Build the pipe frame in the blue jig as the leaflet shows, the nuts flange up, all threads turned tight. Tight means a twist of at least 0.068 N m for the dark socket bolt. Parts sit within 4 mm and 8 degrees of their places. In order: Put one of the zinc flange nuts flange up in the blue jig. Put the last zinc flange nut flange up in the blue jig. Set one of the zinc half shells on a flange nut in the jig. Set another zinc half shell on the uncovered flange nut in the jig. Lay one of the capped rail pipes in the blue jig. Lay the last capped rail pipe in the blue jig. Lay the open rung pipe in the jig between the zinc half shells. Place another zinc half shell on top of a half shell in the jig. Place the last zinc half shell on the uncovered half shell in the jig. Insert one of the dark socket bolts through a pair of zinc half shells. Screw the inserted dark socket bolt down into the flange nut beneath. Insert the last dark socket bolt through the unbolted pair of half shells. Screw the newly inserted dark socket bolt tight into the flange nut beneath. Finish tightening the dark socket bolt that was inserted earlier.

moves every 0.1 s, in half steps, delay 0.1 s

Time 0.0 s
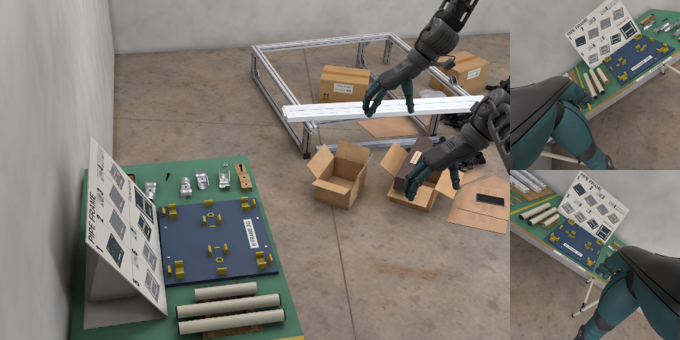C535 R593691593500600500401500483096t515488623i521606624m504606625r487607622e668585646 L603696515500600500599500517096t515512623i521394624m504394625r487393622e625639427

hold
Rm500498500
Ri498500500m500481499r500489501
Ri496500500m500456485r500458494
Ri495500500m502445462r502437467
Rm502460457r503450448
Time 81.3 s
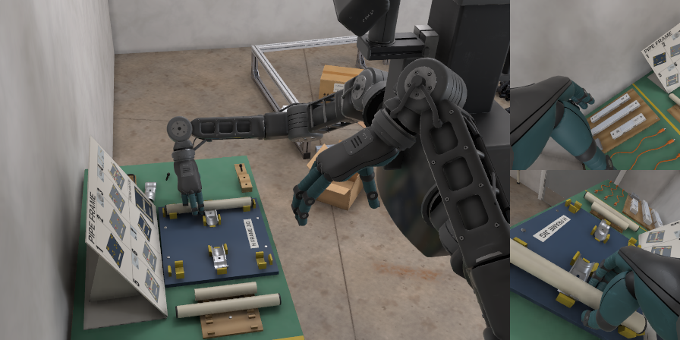C535 R464764580508600502518500402036t515522624i524572625m506572625r490541565e539712609 L533639425500600500599500516096t515512623i521394624m504394625r487393622e583640357

hold
hold
R502482498
R502468487
R507462460
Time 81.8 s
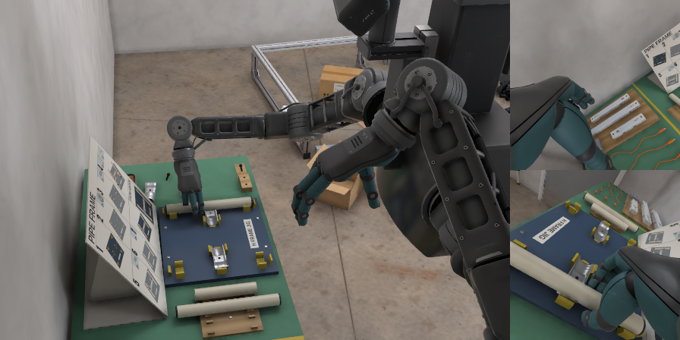C535 R464760579508600502518500402036t515521624i524572625m506572625r490540566e540711610 L533639425500600500599500516096t515512623i521394624m504394625r487393622e583640357

R513470427498500502500
R521482399
R522494386498500502500
R522500382498500502500
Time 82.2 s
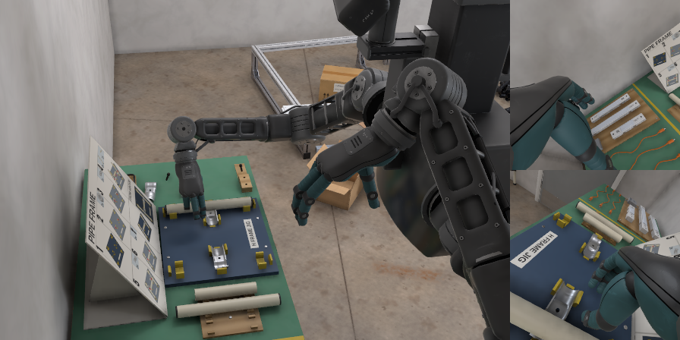C535 R467757561507600501518500402036t515521624i524572625m506572625r490540566e541715607 L533639425500600500599500516096t515512623i521394624m504394625r487393622e583640357

R522500384499500504500
R522500384
R524500384496500503500
R522500382496500503500
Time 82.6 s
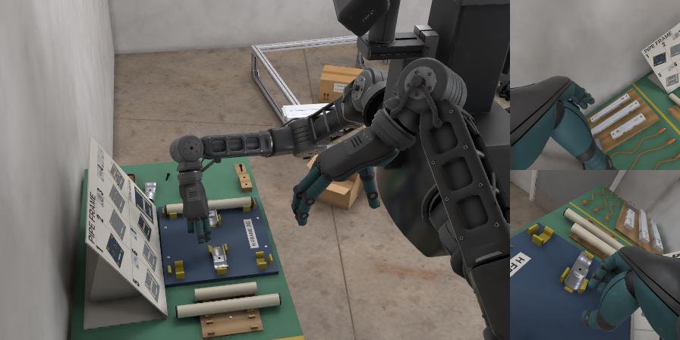C535 R472757538504600501518500402036t515521624i524572625m506572625r490540566e540720599 L533639425500600500599500516096t515512623i521394624m504394625r487393622e583640357

R522500384499500504500
R522500384499500504500
R522500384
R522500384498500502500
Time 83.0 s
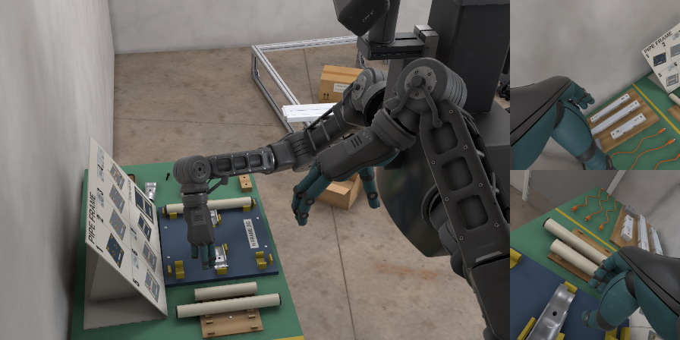C535 R476757515502600500518500402036t515521624i524572625m506572625r490540566e538725589 L533639425500600500599500516096t515512623i521394624m504394625r487393622e583640357

R522500386499500504500
R520500395497500505500
R518502409
R513508437
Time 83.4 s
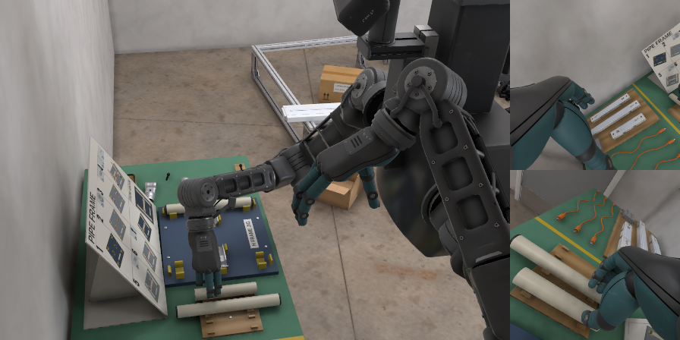C535 R480757493500600499518499402036t515521624i524572625m506572625r490540566e535728577 L533639425500600500599500516096t515512623i521394624m504394625r487393622e583640357

R509512460
R503512483
R501506494
hold
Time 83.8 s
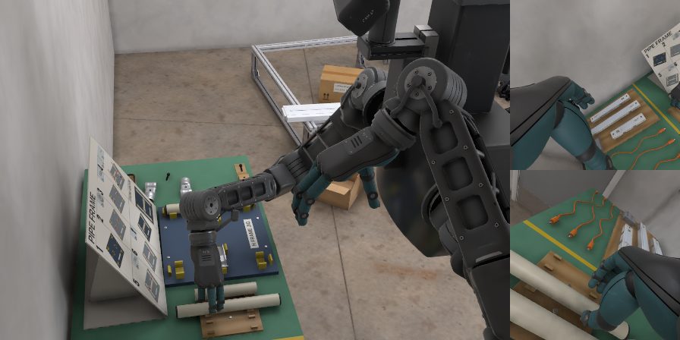C535 R481759488500600499518499402036t515521624i524572625m506572625r490540566e534728574 L533639425500600500599500516096t515512623i521394624m504394625r487393622e583640357

hold
hold
R502508502500500502500
R503518504
R503526504
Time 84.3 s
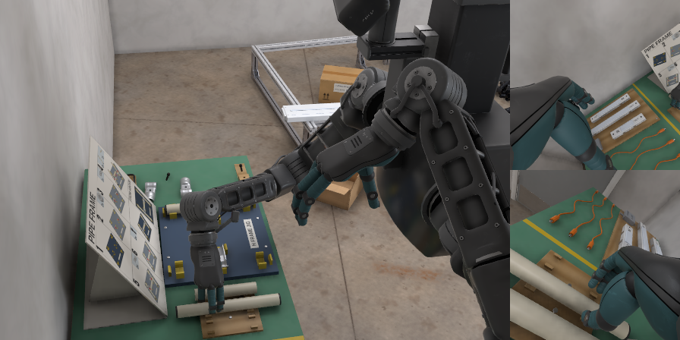C535 R481761488499600499518499402036t515521624i524572625m506572625r490540566e535729574 L533639425500600500599500516096t515512623i521394624m504394625r487393622e583640357

R500526502
R500522500e509506494
R500518500
R500512500
